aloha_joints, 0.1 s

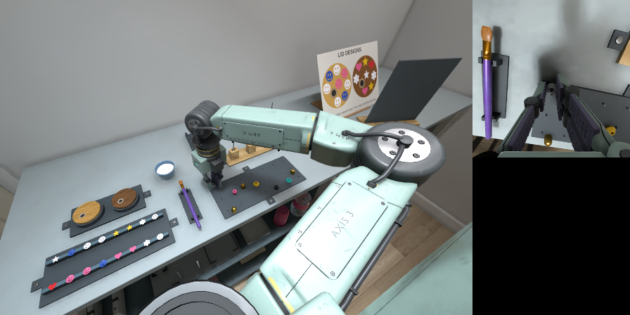R joints 84 106 -90 122 -76 81 25, 605 -149 20, 0 0 -100, 22 -97 0, 15. Torso joints 617. Base. Head -28 45. Camera 228 -38 523, 63 -33 -71, -46 -89 0
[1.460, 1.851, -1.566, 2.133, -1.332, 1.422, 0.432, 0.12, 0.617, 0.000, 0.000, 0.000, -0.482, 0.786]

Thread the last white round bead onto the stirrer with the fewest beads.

[1.460, 1.852, -1.567, 2.133, -1.332, 1.422, 0.432, 0.07, 0.617, 0.000, 0.000, 0.000, -0.481, 0.786]
